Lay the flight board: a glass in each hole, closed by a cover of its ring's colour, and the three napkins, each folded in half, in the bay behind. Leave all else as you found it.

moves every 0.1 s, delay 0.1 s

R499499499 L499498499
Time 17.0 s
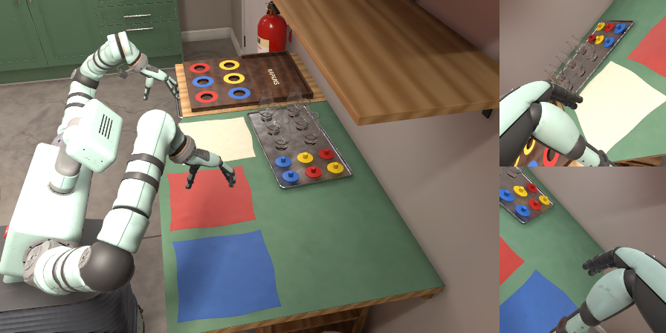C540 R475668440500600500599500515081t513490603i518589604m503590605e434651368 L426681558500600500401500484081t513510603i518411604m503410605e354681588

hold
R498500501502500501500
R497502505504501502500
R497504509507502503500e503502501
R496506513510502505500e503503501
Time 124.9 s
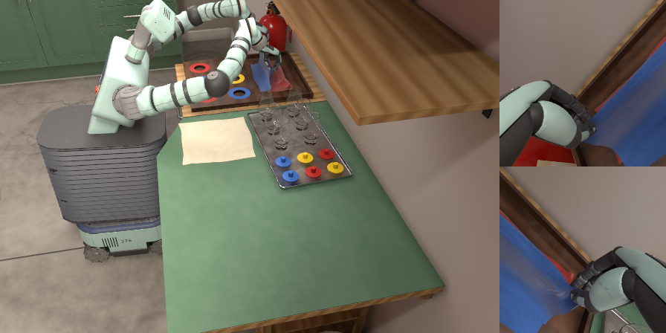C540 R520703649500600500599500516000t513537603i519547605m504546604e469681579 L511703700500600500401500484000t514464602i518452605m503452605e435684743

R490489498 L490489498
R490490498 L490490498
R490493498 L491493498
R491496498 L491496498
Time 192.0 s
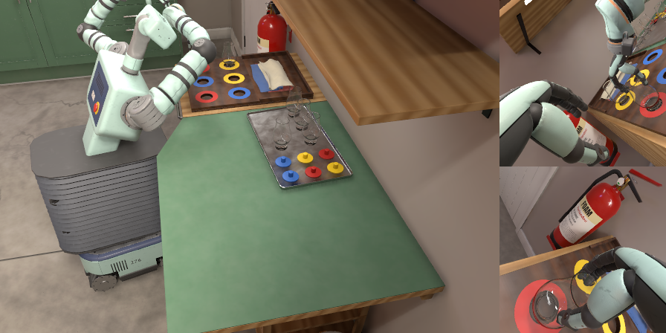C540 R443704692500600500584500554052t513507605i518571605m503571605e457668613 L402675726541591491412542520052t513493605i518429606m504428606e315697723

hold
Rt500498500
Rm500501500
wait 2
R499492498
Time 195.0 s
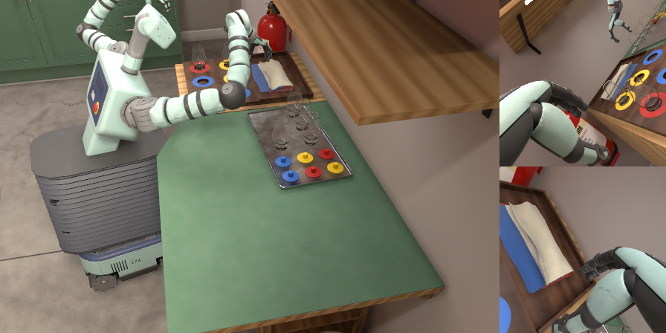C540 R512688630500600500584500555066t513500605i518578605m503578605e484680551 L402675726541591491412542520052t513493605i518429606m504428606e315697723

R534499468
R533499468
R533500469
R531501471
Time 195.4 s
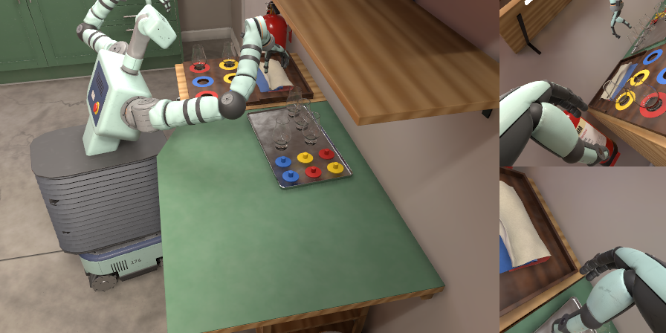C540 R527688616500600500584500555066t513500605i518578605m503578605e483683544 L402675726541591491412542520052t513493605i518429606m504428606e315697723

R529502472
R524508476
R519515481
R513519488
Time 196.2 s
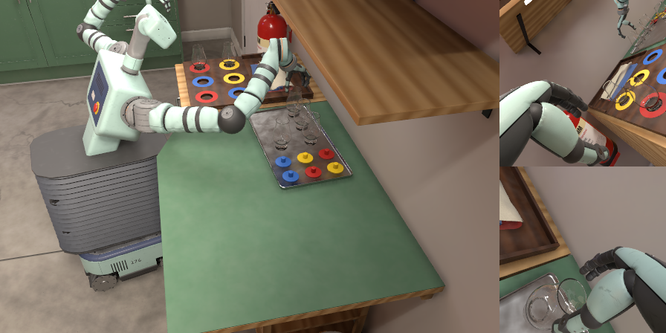C540 R542700603500600500584500554066t513500605i518578605m503578605e483692537 L402675726541591491412542520052t513493605i518429606m504428606e315697723

R499510499
R499505499
hold
hold
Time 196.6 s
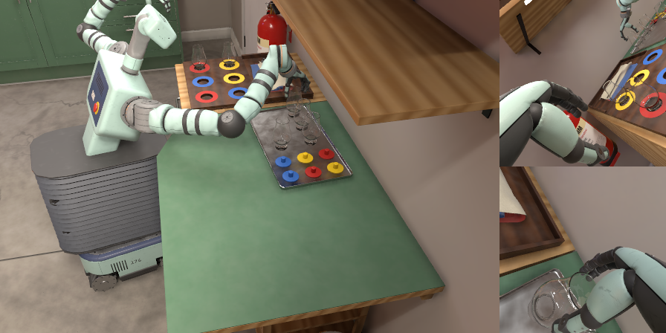C540 R542704603500600500584500554066t513500605i518578605m503578605e483694536 L402675726541591491412542520052t513493605i518429606m504428606e315697723

R499498500
hold
Rt500504500i500496500m500495500
hold
Ri500496500m500495500
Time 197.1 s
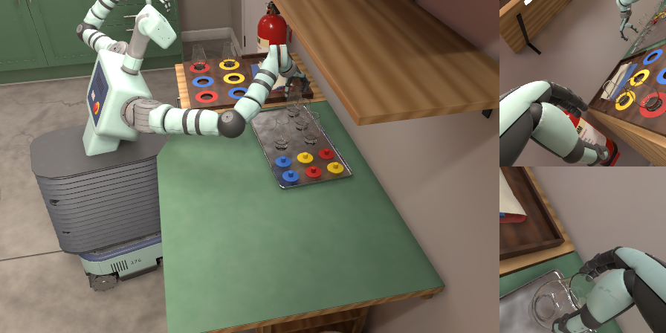C540 R542704603500600500584500554061t513502605i518575605m503575605e483693537 L402675726541591491412542520052t513493605i518429606m504428606e315697723

Rt500503500i500496500m500495500
Rt500503500i500495500m500495500
Rt500503500m500495500
Rt500503500i500495500m500495500
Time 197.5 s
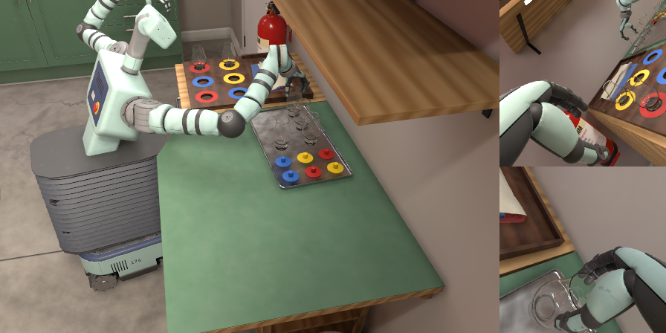C540 R542704603500600500584500554052t513505605i518570605m503569605e483693537 L402675726541591491412542520052t513493605i518429606m504428606e315697723

Rt500503500i500495500m500495500
Rt500503500i500495500m500495500
Rt500504500i500495500m500495500
Ri500495500m500495500
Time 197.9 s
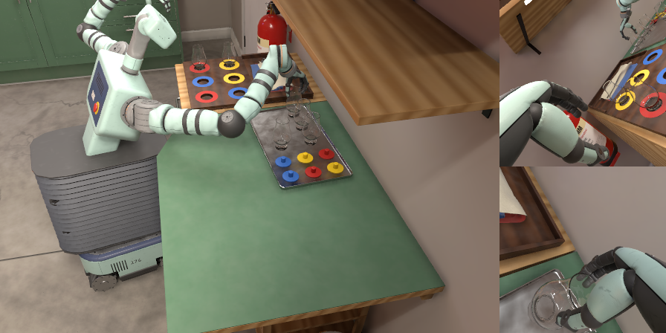C540 R542704603500600500584500554044t513508605i518565605m503564606e483693537 L402675726541591491412542520052t513493605i518429606m504428606e315697723

Rt500499500i500499500m500499500
Rt500505499i500497499m500498499
Rt500512499i500494499m500497499
Rt500516499i500492499m500496499
Rt500514499
Rt501515498i499490498m500493498
hold
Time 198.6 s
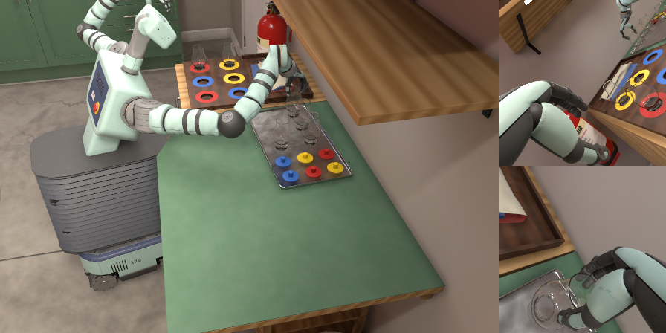C540 R542704603500600500584500554041t513510605i518563605m503563605e483693536 L402675726541591491412542520052t513493605i518429606m504428606e315697723

hold
hold
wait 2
R498498500
hold
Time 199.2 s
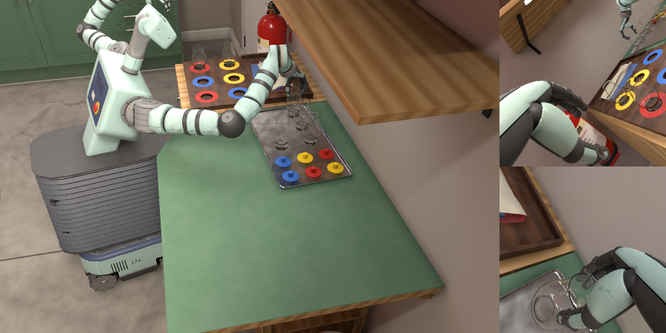C540 R542704603500600500584500554041t513509604i517563605m503562605e483693537 L402675726541591491412542520052t513493605i518429606m504428606e315697723

hold
hold
R499492499
R499485499
R497479499
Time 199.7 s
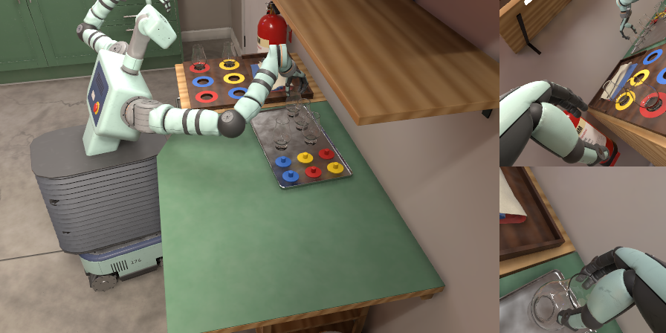C540 R542703603500600500584500554041t513509604i517563605m503562605e483692537 L402675726541591491412542520052t513493605i518429606m504428606e315697723

R493475499
R482477500
R471481501
R462486503t500515498m501497499
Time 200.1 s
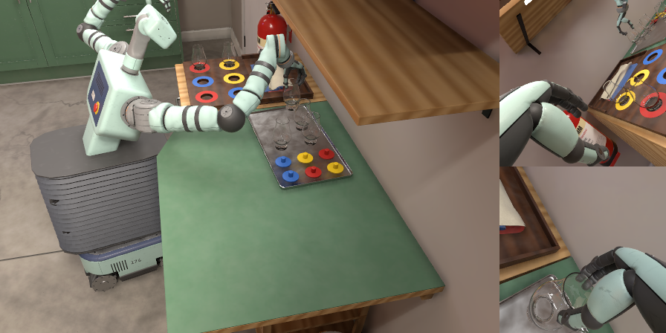C540 R536694603500600500584500554040t513510604i517563605m503560605e482687536 L402675726541591491412542520052t513493605i518429606m504428606e315697723

R456490506
R455495511
R456497517
R457498521
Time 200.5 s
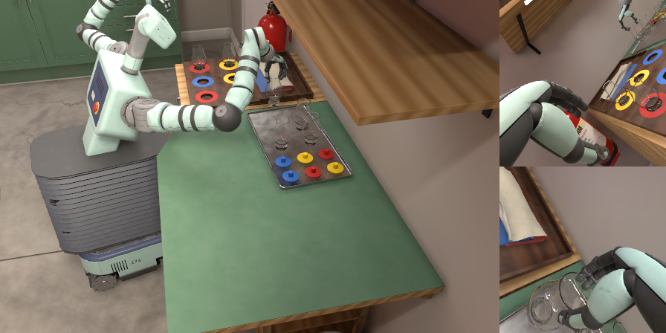C540 R518691608501600500584499554039t512510604i517563605m504560605e480683533 L402675726541591491412542520052t513493605i518429606m504428606e315697723

R459498525e504493515
R461499529e506494521
R464499532
R469497535
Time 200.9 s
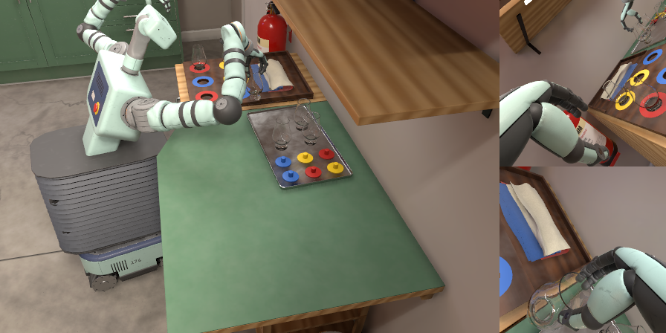C540 R501691620501600500584499554039t512510604i517563605m504561605e481679541 L402675726541591491412542520052t513493605i518429606m504428606e315697723

R474498538
R480499541
R484499543
R486499542
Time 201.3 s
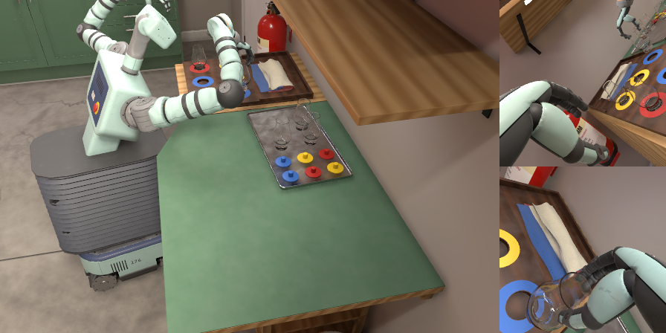C540 R491691638500600499584500554039t512510604i517563605m504561605e482674559 L402675726541591491412542520052t513493605i518429606m504428606e315697723

R487500539e499502540
R489500535
R491501532
R492501528t502514498i500490498m500497500
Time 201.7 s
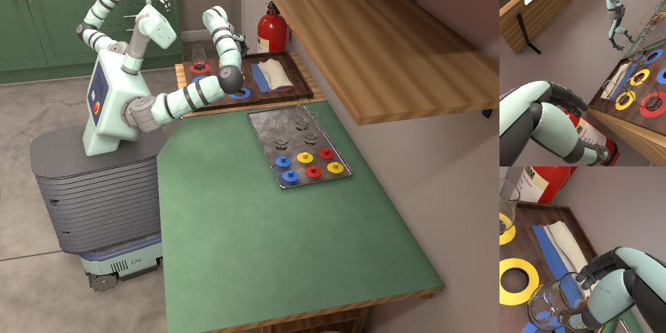C540 R486692655500600499584500554039t512510604i517563605m504561605e481673575 L402675726541591491412542520052t513493605i518429606m504428606e315697723

R492502524
R494505518
R496508513
R497509508
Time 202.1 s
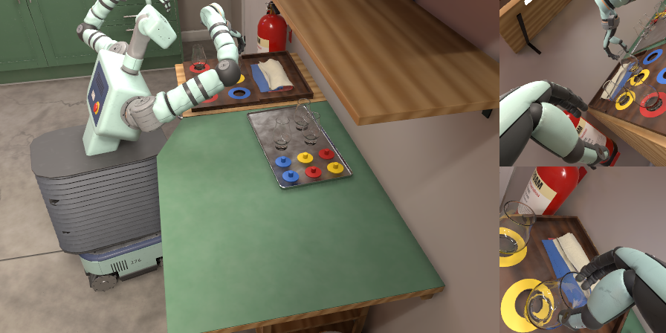C540 R483694666500600499584500554039t513510604i518563605m504561605e479674584 L402675726541591491412542520052t513493605i518429606m504428606e315697723

R497507505
R498502502
hold
R499498498
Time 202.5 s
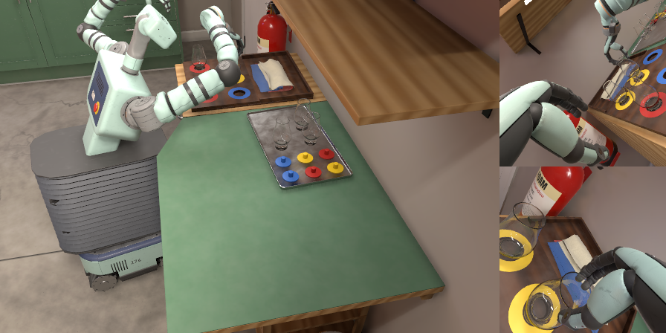C540 R482697668500600500584500554039t513510604i518563605m504561605e479675585 L402675726541591491412542520052t513493605i518429606m504428606e315697723

hold
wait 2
R500499498
R500501498
R500503498
